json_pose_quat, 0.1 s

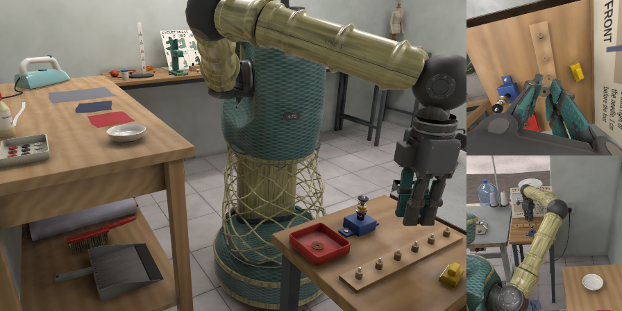R 874 19 86, 0 0 -100, 99 -14 0, 18. Base. Camera 1363 -382 420, -92 13 -38, 15 99 -1
{"arm": {"position": [0.874, 0.019, 0.086], "rotation": [0.002, 0.755, 0.655, 0.001], "gripper": 0.018}, "base": [0.000, 0.000, 0.000]}

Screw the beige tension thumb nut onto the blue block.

{"arm": {"position": [0.850, 0.003, 0.104], "rotation": [-0.002, 0.599, 0.801, -0.002], "gripper": 0.010}}
